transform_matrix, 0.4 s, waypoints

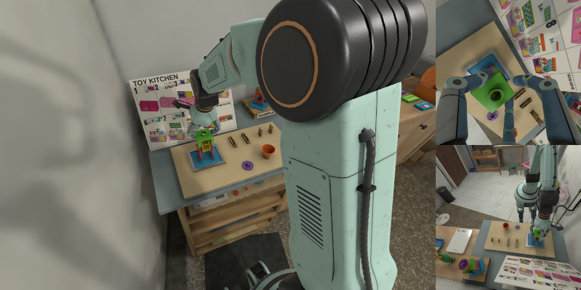R 528 -75 158, 36 -6 -93, 24 -96 16, 47, tips 0 -38 147, 15 9 142, -33 21 147. Camera 42 166 634, 58 -38 -72, -55 -84 0
matrix: 0.902 0.242 0.359 0.528 0.282 -0.957 -0.064 -0.075 0.328 0.159 -0.931 0.158; gripper: 0.047; thumb: 0.000 -0.038 0.147; index: 0.015 0.009 0.142; middle: -0.033 0.021 0.147

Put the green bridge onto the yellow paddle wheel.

matrix: 0.901 0.242 0.360 0.527 0.282 -0.957 -0.064 -0.078 0.329 0.159 -0.931 0.151; gripper: 0.033; thumb: 0.000 -0.023 0.143; index: 0.016 0.010 0.142; middle: -0.021 0.003 0.142
